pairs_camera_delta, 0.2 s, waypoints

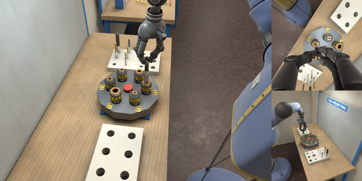R 53 -135 918, -8 74 67, -90 23 -36, 3, tips 0 -12 176, 15 14 178, -15 12 178. Base. Camera 805, 0 -72 -70

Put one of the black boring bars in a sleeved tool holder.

position x=+0 y=+3 z=+2 rotation rx=+0.0 ry=-0.1 rz=+0.1 grip=-3 thumb thumb_x=+0 thumb_y=+9 thumb_z=-4 index index_x=+0 index_y=-7 index_z=-2 middle middle_x=+0 middle_y=-6 middle_z=-3 | base forward=+0 left=+0 turn_left=+0.0
